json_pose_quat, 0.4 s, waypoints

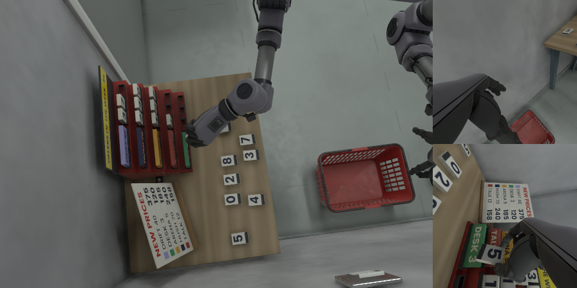R 350 -375 125, -5 -71 -70, 95 -26 19, 18, tips 15 23 124, 22 66 126, 5 45 63, -12 42 56, -28 40 51. L 335 257 187, -17 -8 -98, -98 -10 18, 96, tips 15 12 123, 26 -105 124, 5 -106 125, -16 -106 122, -40 -102 103. Base. Camera 590 -263 1101, -22 -3 -98, -13 99 0
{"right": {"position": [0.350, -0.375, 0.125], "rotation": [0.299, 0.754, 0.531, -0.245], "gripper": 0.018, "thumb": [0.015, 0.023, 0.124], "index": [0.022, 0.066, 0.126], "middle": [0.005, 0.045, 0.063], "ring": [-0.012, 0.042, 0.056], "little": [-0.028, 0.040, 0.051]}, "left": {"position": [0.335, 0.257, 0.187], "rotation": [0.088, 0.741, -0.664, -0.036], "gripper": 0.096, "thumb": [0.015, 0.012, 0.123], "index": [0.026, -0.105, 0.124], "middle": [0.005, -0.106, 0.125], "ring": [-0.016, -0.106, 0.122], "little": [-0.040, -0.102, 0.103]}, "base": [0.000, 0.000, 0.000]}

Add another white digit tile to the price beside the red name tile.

{"right": {"position": [0.271, -0.417, 0.119], "rotation": [0.509, 0.608, 0.532, -0.297], "gripper": 0.002, "thumb": [0.017, 0.036, 0.121], "index": [0.021, 0.053, 0.122], "ring": [-0.011, 0.042, 0.056], "little": [-0.027, 0.039, 0.052]}, "left": {"position": [0.334, 0.257, 0.187]}}
